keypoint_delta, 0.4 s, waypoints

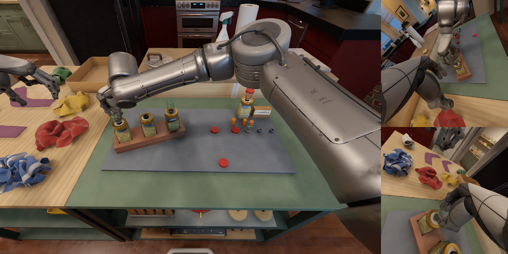R -290 406 461, -3 100 1, -84 -3 54, 25, tips 15 30 133, 26 70 135, 6 71 135, -11 46 60. L -476 295 409, 0 100 0, -85 0 -53, 67, tips 12 -9 134, 25 -93 136, 7 -93 135, -11 -43 71. Base. Head 0 46. Camera 600, 0 72 69, 100 0 0

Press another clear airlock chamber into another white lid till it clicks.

R500504499504499498495499503t500497501i500503500m500503501r500499500 L500500500496500497504500502t500500500i500499500m499499500r500499500 B500500500
